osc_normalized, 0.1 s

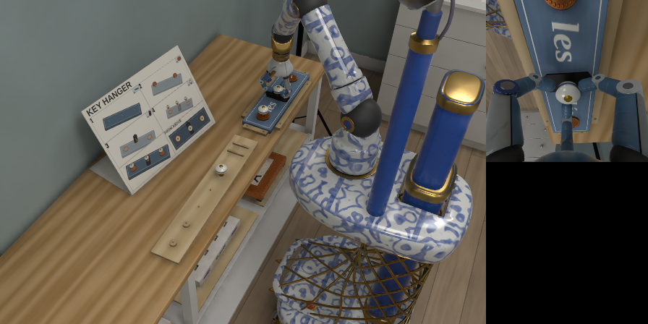R 428 -296 44, 1 -1 -100, 83 -56 1, 39, tips 0 -28 132, 24 14 132, -24 14 132. Base. Camera -153 1157 1265, 31 -63 -71, -89 -45 1

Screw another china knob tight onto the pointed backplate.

[0.001, -0.001, 0.004, -0.007, 0.006, 0.356, 0.45, 0.000, 0.000, 0.000, 0.000, 0.000, 0.000, 0.000, 0.000, 0.000, 0.000, 0.000, 0.000]
